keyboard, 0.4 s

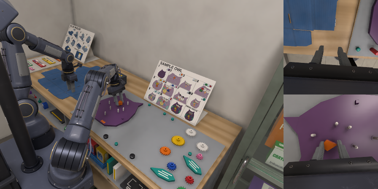R -97 746 1034, 24 95 -20, -65 0 -76, 34. L -416 687 1071, 0 100 0, 74 0 -67, 38. Base. Camera 799, 4 55 84, 100 -7 0

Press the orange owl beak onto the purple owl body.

R> a1 f8 k1 e1 x34
